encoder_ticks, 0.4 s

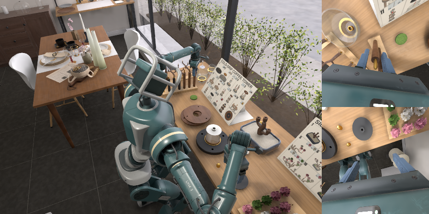R joints 100 95 -74 133 -72 109 48, 268 -369 216, 0 0 -100, -12 -99 0, 97. L joints 97 48 -95 44 -87 94 -51, 568 484 149, 0 -1 -100, -73 -68 1, 36. Torso joints 279. Base. Camera -167 -745 1053, 25 71 -66, 92 -38 -7
3187,3125,1207,3559,1224,3292,2595,97,3148,2594,971,2553,1061,3113,1470,36,279,0,0,2048

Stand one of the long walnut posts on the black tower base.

3187,3125,1207,3559,1224,3292,2595,97,3133,2598,971,2559,1062,3097,1473,36,279,0,0,2048
